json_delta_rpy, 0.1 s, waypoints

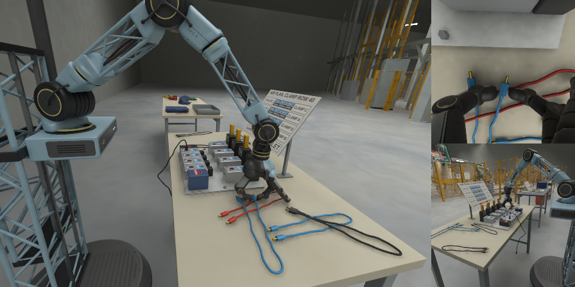R 719 -275 870, -1 1 -100, 100 -6 -1, 18, tips 0 -22 158, 30 124 157, 0 20 160, -30 122 159. Base. Camera 377 -852 1309, 27 91 -32, 96 -27 5

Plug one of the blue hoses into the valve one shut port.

{"arm": {"position": {"x": -2.3, "y": -0.7, "z": 0.5}, "rotation": {"roll": -0.3, "pitch": -0.9, "yaw": 0.0}, "thumb": {"thumb_x": 0.0, "thumb_y": -0.4, "thumb_z": 0.0}, "index": {"index_x": 0.0, "index_y": -0.1, "index_z": -0.5}, "middle": {"middle_x": 0.0, "middle_y": -0.3, "middle_z": -0.2}, "ring": {"ring_x": 0.0, "ring_y": 3.0, "ring_z": -2.3}}, "base": {"forward": 0.1, "left": 0.0, "turn_left": 0.0}}
